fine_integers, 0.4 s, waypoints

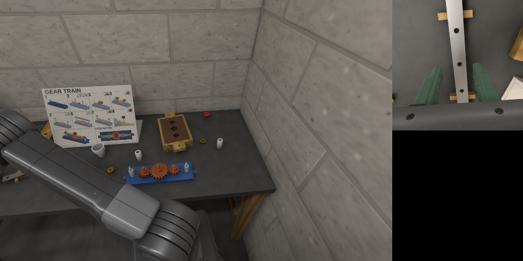R 561 558 106, 0 0 -100, 98 20 0, 40. Base. Camera -89 -19 705, 70 -20 -69, -27 -96 0
56132,55850,10630,-19875,-24322,-24,4035,0,0,0

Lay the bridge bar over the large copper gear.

56723,53501,2503,-19877,-24319,-23,4035,4,10,0
